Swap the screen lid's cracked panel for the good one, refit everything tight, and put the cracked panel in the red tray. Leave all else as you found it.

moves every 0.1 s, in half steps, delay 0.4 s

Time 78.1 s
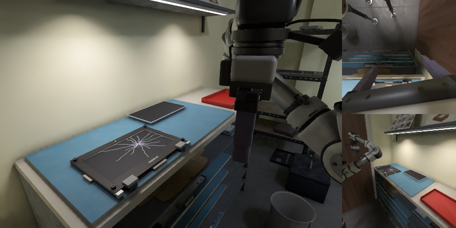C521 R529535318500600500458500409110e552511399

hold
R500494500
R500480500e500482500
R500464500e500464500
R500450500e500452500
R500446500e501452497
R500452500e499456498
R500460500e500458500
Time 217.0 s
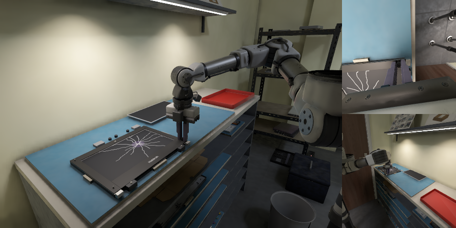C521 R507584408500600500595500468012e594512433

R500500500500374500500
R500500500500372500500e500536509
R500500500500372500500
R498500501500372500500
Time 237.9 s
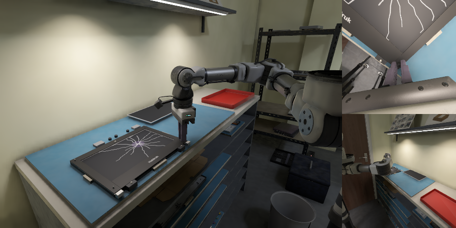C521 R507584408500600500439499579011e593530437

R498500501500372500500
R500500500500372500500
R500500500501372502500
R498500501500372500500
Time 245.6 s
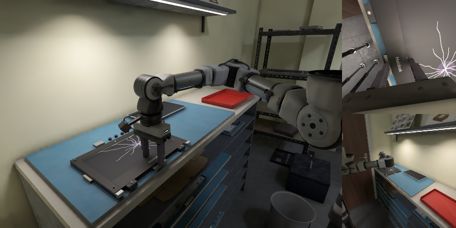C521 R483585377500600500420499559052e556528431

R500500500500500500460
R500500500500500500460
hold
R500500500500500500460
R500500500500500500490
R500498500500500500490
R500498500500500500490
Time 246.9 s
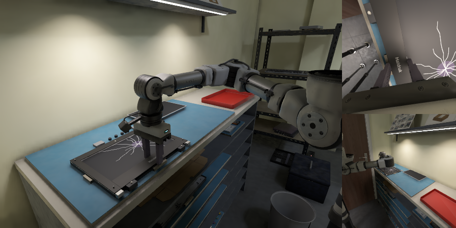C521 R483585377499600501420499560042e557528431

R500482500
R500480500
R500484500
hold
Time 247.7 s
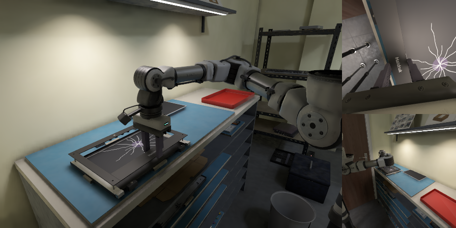C521 R483579377499600501420499559042e557525431

R560484564
R579494583
R590500596500502500500e627518525
R592500597e630524517
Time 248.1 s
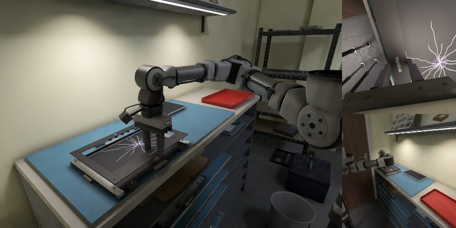C521 R487577382499600501420499559042e561524432

R592500597e629522506
R592500597
R590500597
R590498597
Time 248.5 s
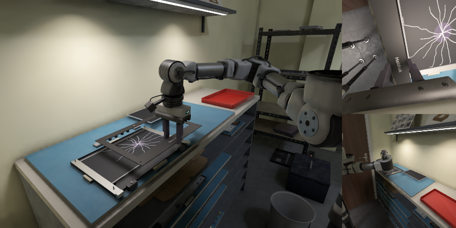C521 R503577398498600500420498560042e586528437

R592500597
R592500597499500498500
R592500597
R590500596e585484459
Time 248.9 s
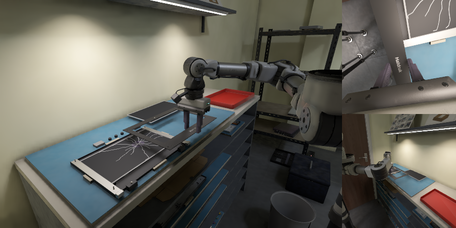C521 R524577421499600501420498560042e611531435

R590500596e573476458
R588502592
R569522573
R548540550
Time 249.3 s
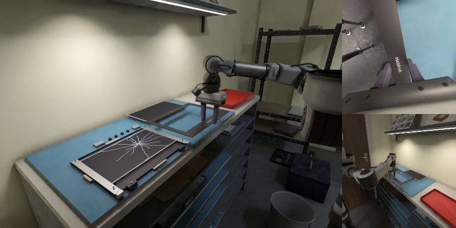C521 R540577438499600500420500560042e630533427

R524548524
R507542510
R500532500
R500520500
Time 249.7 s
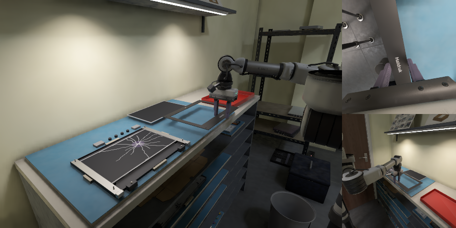C521 R556582454499600500420500560042e640534421

hold
hold
hold
R497500499500500500510
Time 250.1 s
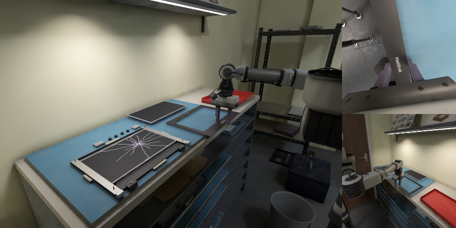C521 R556588454500600500420500560042e641537421

R497500499500500500508
hold
hold
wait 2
R500490500
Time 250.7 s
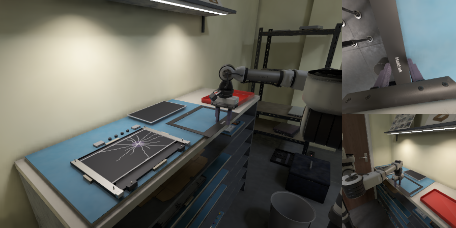C521 R556588454500600500420500560050e641537421

R500468500
R483454489500486500500
R450456469500462500500
R417470448500438500500
R396486437500424500500
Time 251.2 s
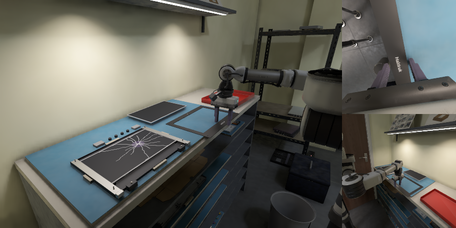C521 R556586454499600500420499560050e641536421

R387496430500416500500
R384500427500412500500
R384500427500412500500
R385500429500414500500
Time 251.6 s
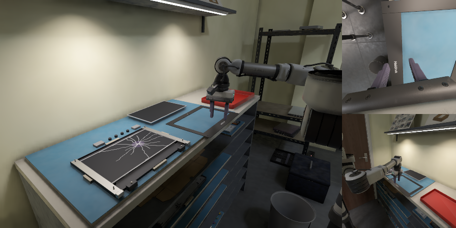C521 R544579447499600500406499533050e630533427

R388500431500416500500
R394500433500420500500
R410500443500432500500
R431500457501448502500
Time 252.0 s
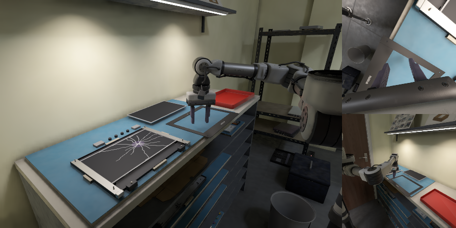C521 R518579430500600500406500466050e608532436

R455500474499466503500
R474500484498480501500
R487500493500490500500
hold
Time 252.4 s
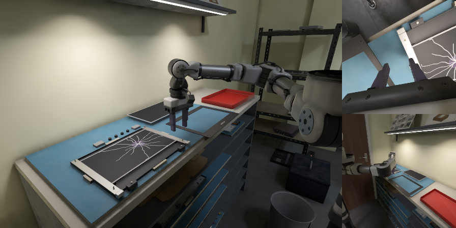C521 R499579419500600500433501426050e587532438

hold
R500500500
hold
R500504500500500500480
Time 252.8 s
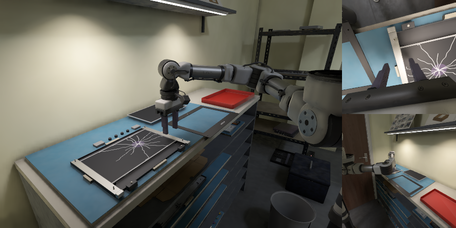C521 R496579417500600500441500420050e583532438

R500520500
R502536499
R502536499
R500524500
hold
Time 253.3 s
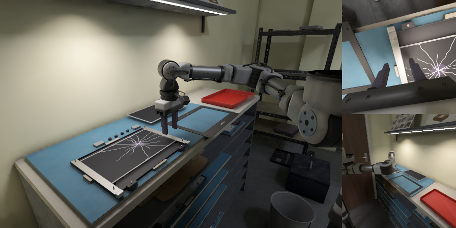C521 R496581417500600500440500420044e583533438

hold
hold
R500502500500500500493
hold
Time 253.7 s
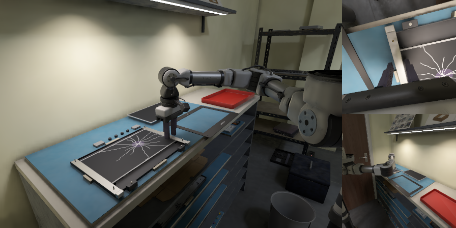C521 R496585417500600500440500420030e584536438

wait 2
R500502500500500500493
hold
R500502500500500500493
hold
R500502500500500500493
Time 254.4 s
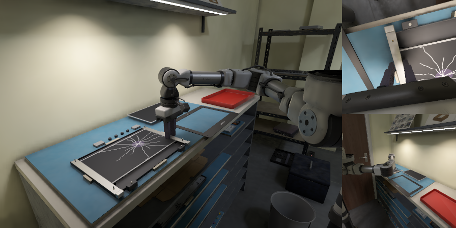C521 R496585416500600500440500420020e584536438

R500502500500500500504
R500500500
R500498500
R500496500
R500492500
R500488500
R500486500
R500484500
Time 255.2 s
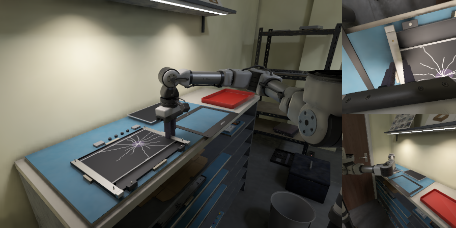C521 R496585417500600500440500420019e584536438

R500482500
R500484500
hold
hold
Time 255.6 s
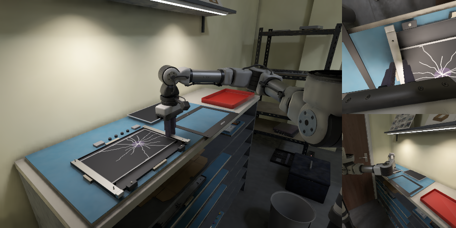C521 R496583416500600500440500420019e584534438

hold
R514498513
R528496528499500498500
R542504543496502497500
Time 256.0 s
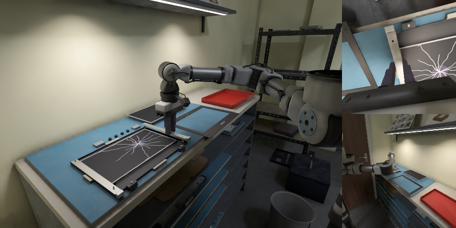C521 R496581416500600500440500420019e584533438

R546516546
R533528535498500496500e534522501
R516532514e512524501
R504528503
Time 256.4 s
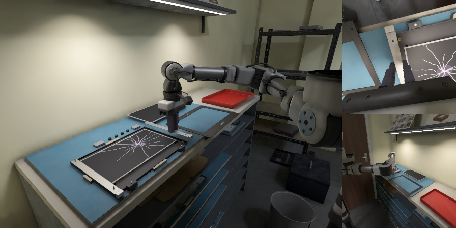C521 R502581423501600499440500420019e589534438

R501516502
R500508500
hold
hold
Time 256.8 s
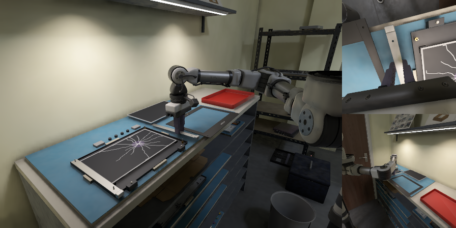C521 R505587426502600499440500420019e594538438

R500502500500500500511
hold
hold
hold
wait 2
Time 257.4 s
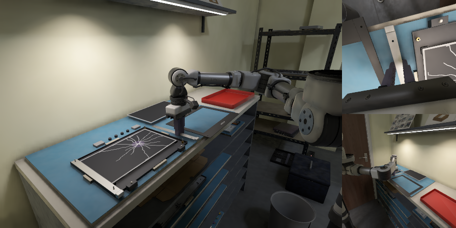C521 R505587426502600499440500420022e594538438

R499486498
R498464496
R482454478
R456462444
R430478412501500502500
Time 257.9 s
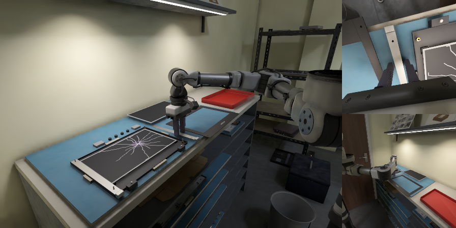C521 R505587426502600499440500420030e594538438

R418492396
R414498389
R413500387
R416500388
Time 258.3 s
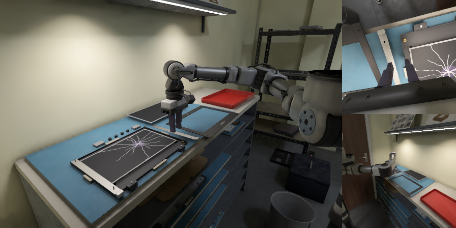C521 R497579416502600499440500420030e584533438

R414500389501500502500
R414500389
R414500389
R417500392
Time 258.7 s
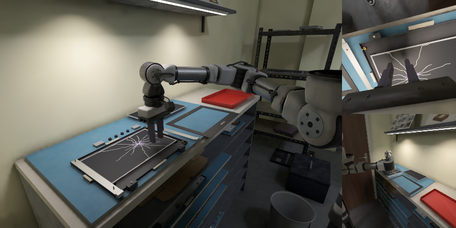C521 R480579393502600499440500420030e560531433

R419500395499500503500
R429500410
R447500431
R464500456501500502500
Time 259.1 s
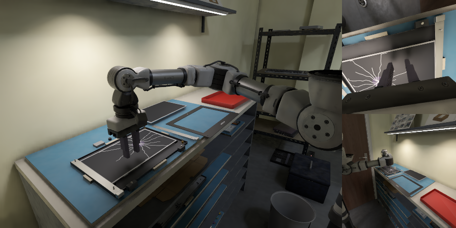C521 R460579368501600500440500420030e537529421

R477500473
R489500488
hold
hold
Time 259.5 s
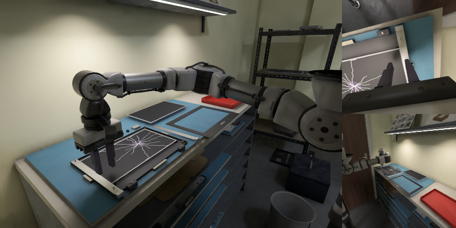C521 R451579356500600500440500420030e524529410

R498518501
R498534501
R500538500
R500524500
R500510500
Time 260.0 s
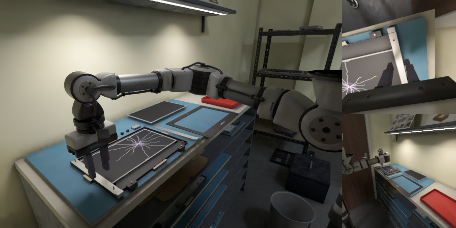C521 R449580354500600500440500420030e522529409

hold
hold
R500500500
hold
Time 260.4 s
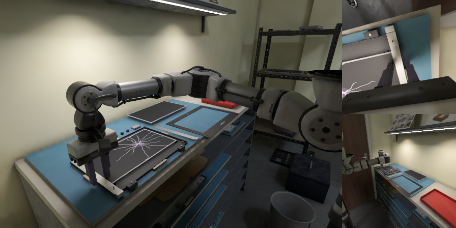C521 R449585354500600500440500420030e522532409

R500500500500500500493
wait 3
R500500500500500500493
hold
R500500500500500500493
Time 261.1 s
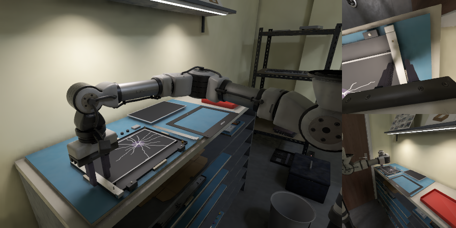C521 R449585354500600500440500420023e522532409

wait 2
R500498500
R500494500
R500490500
R500488500
R500486500
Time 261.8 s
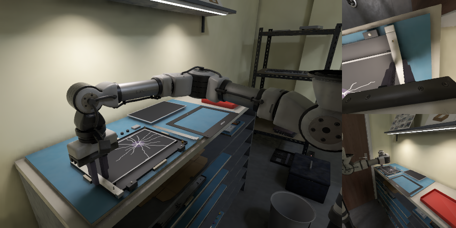C521 R449585354500600500440500420019e522532409

R500484500
R500482500
R500486500
hold
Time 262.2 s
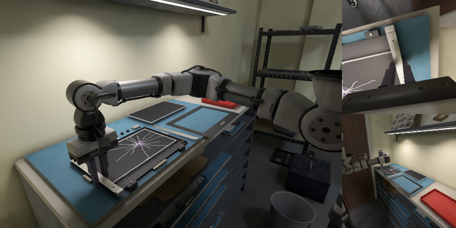C521 R449583354500600500440500420019e522530409

R500498500
hold
hold
R487496484
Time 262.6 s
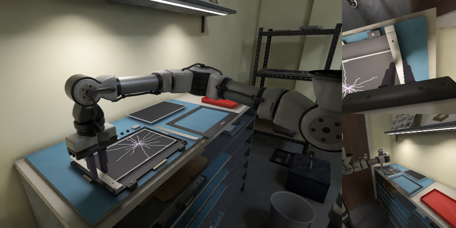C521 R449580354500600500440500420019e522529409

R475496468499500498500
R464506451498500496500
R463518449
R472528463497500499500
R487532484
R496526497
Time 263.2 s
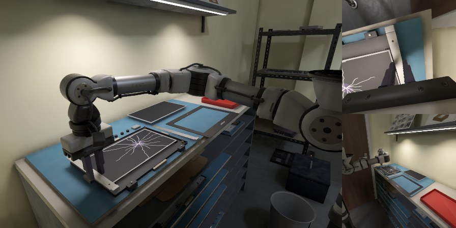C521 R446580350501600499440500420019e518529403

R500516500
hold
hold
R501500502
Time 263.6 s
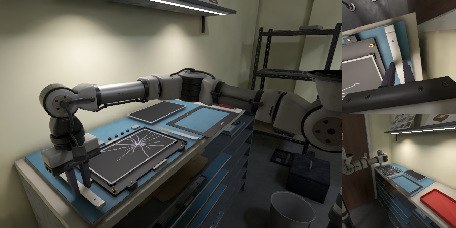C521 R441585344502600498440499420019e514532399

hold
hold
R500500500500500500513
hold
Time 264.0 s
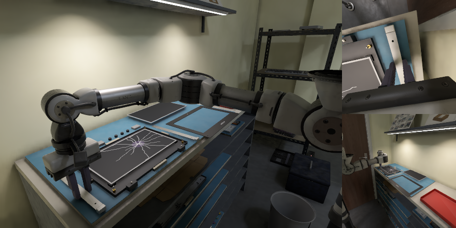C521 R441587344502600498440499420019e514533399

hold
hold
hold
hold
R500492500
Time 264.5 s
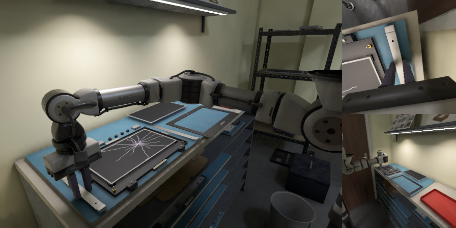C521 R441587344502600498440499420030e514533399

R500474500
R499466498
R501470497
R500482500
hold
